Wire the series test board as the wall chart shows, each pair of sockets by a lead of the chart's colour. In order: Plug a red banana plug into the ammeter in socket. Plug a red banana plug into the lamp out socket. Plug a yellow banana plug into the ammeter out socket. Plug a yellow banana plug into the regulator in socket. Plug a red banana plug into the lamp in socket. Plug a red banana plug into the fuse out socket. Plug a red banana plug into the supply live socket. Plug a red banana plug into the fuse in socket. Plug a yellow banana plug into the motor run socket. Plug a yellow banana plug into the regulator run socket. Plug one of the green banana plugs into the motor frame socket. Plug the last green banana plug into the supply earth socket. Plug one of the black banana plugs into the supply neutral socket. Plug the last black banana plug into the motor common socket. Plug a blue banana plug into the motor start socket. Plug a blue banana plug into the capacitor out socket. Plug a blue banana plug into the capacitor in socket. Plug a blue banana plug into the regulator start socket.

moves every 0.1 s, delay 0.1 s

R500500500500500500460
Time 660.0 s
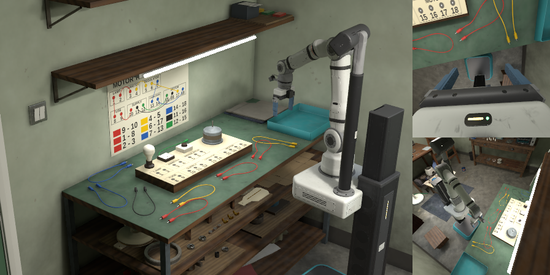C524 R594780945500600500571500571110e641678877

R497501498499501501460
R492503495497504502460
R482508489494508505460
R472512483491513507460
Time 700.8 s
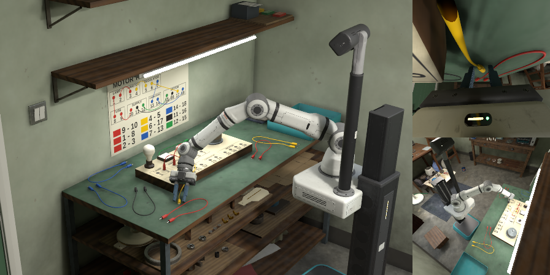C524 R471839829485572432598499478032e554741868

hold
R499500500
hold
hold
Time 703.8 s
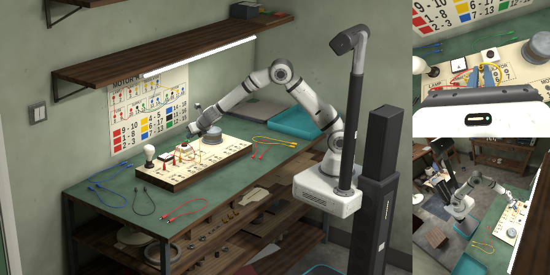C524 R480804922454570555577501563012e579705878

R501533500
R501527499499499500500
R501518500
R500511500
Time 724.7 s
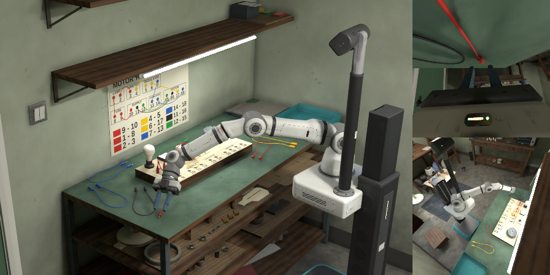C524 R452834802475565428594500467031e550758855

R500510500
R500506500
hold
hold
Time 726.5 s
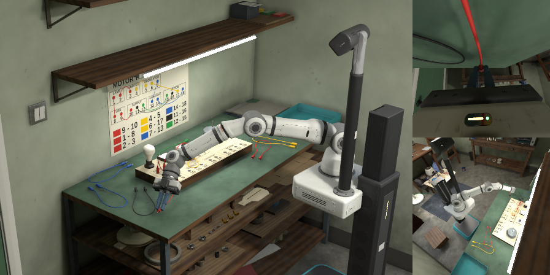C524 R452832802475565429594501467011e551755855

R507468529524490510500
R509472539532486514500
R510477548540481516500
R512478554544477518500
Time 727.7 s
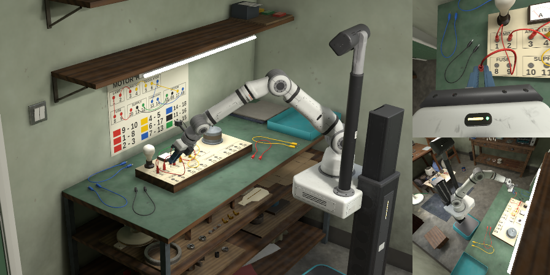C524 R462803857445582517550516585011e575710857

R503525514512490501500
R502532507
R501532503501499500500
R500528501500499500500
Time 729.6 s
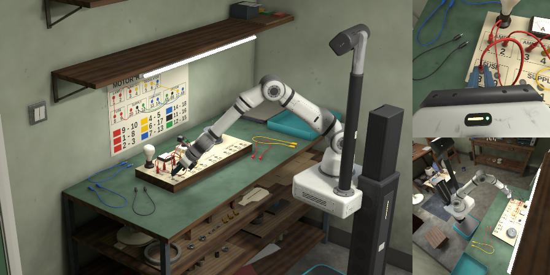C524 R463823864440576523534499594011e569717858

R500506500
R501506500
hold
hold
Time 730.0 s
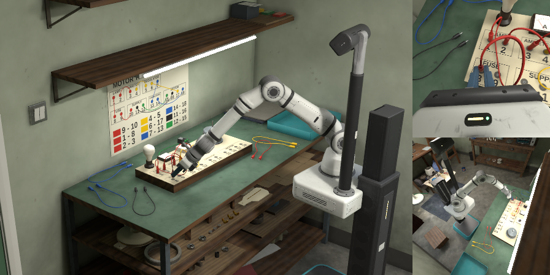C524 R463825864439576523534499594011e568718858

hold
R500508500
R500513500
R499514500
R500514500
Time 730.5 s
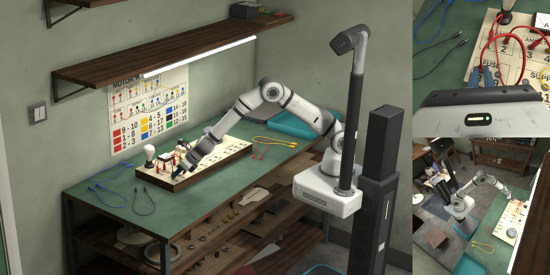C524 R463826864439576523534499594011e567719858

hold
hold
R500505500
R500502500
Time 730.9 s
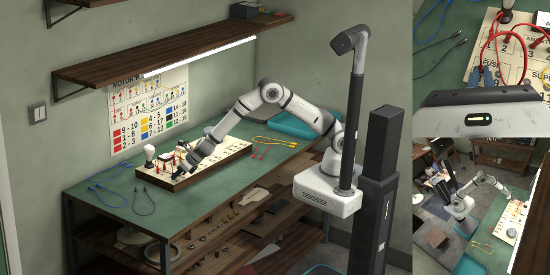C524 R463827864438575523534499594011e567720858

R500500500
R500498500
hold
hold
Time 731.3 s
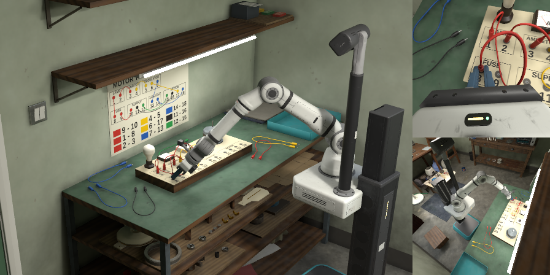C524 R463827864440576523534499594011e567719858

hold
R500499500500500500513
hold
hold
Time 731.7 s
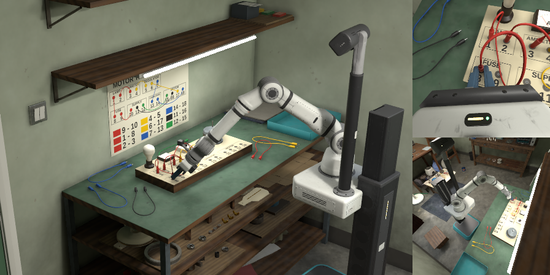C524 R463827864440577523534499594011e567719858

hold
hold
R500501500
hold
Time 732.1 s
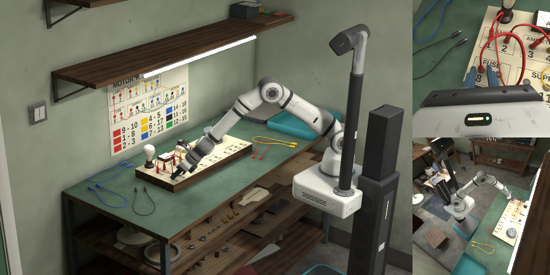C524 R463827864440576523534499594024e567719858

hold
hold
R503496499
R506492498
R511485496
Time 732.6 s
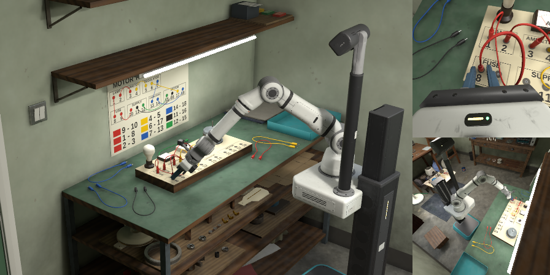C524 R464826864440577523534499594024e567719858

R515480494500500500504
R520472492
R523466492
R526463496500502499500
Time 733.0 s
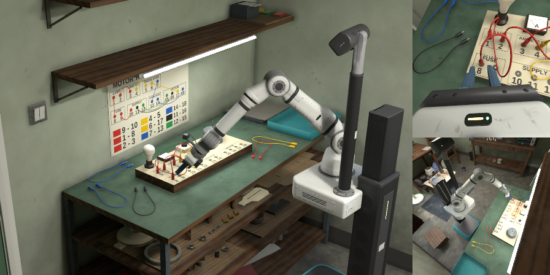C524 R470817862439576523534499594028e573711857

R528465502500505497500
R532472513499508494500
R536481525499512492500
R541492538498517489500
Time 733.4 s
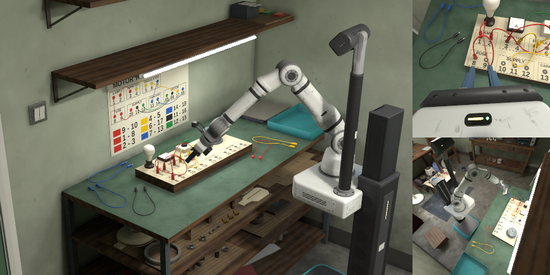C524 R483803864445579527541498591028e585700858

R546501546496520486500
R549508550493523483500
R551510552491524483500
R551511552489525483500
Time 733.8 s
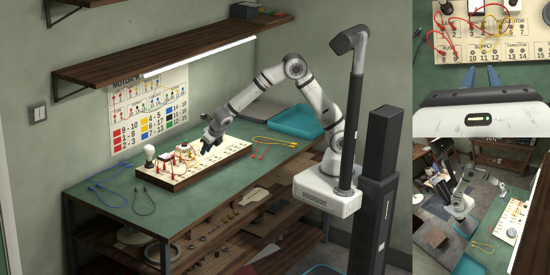C524 R501804883471590533565493576028e592695864

R552510551486526483500
R551510549483526484500
R550510548480527485500
R550509547478527488500
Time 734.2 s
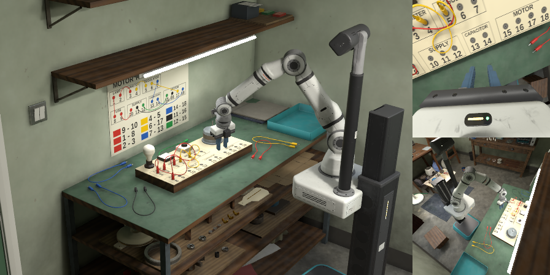C524 R521808903502598518585489551028e593694876

R548508546475528490500
R547508544473528494500
R544508544471528497500
R542507543471528501500
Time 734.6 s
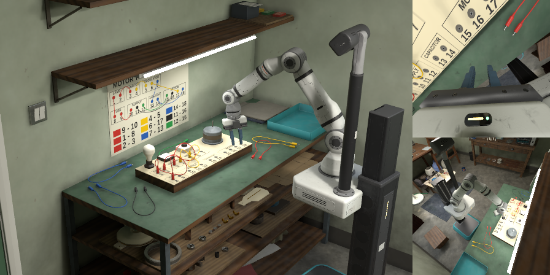C524 R540811922514597479598490518028e595697894

R540507542471528504500
R534510538474525507500
R527516532479521508500
R519524523485515507500
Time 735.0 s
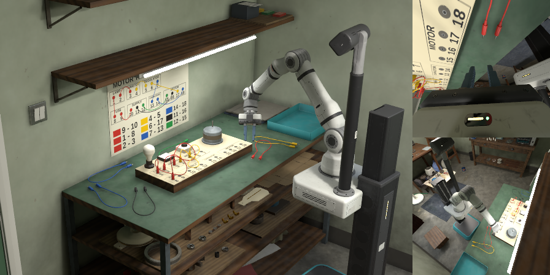C524 R555815939493580441598496483028e603704918

R513529515490510505500
R506529508495505503500
R502527503499502501500
R500520500
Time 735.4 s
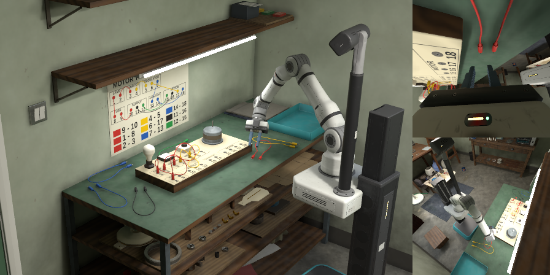C524 R559826945480571433596499471028e606714931

R501513499
R501506500
hold
hold
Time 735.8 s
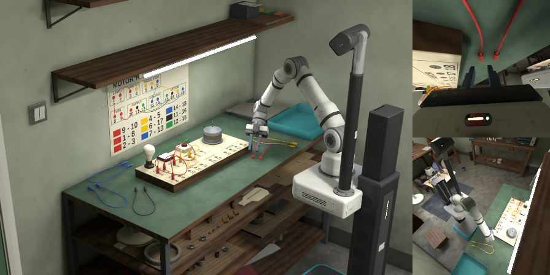C524 R560831945480572433596499471028e604718934

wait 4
R500503499500501500497
R500506499500503500500
R500510499501503501500
R501512499501503501500
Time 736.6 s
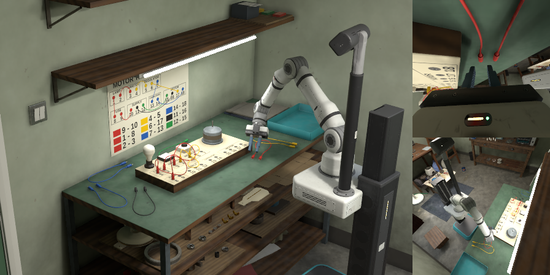C524 R560832944479572434595499469025e604718934

R500513499
R500512500
R500509500
R500506500
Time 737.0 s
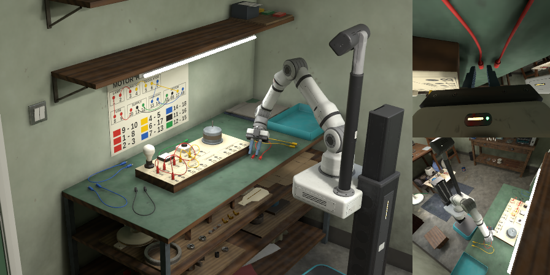C524 R560837944476572435594500466025e604720936

R500503500
hold
hold
R500500500500500500475
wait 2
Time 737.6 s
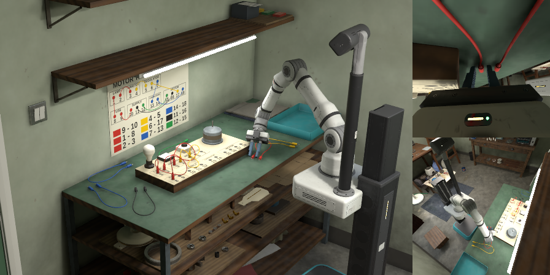C524 R560839944476572435594500466025e603721936

hold
hold
hold
hold
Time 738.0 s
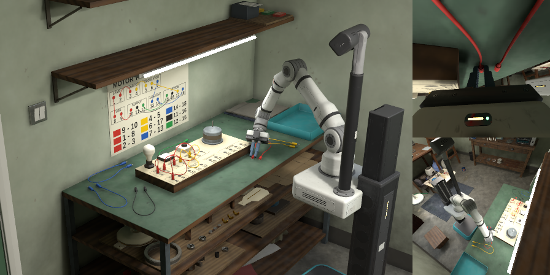C524 R560839944476572435594500466012e603722936

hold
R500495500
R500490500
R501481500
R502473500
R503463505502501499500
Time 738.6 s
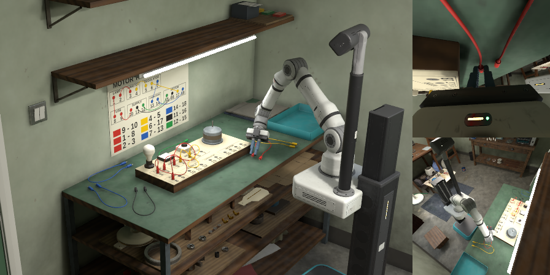C524 R560835944476572435594500466012e604719935

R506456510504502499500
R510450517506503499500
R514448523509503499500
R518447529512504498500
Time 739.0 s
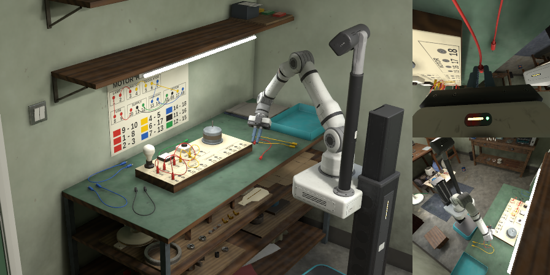C524 R562818948476576439593501464012e611708928

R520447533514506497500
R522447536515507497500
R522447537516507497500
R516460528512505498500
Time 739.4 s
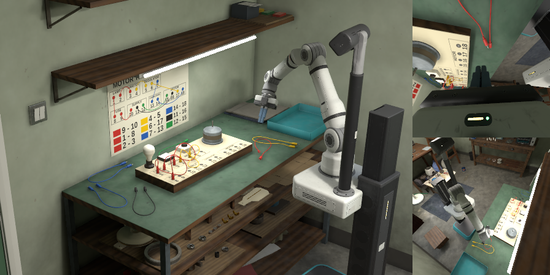C524 R570796962474586457590506457000e622696917

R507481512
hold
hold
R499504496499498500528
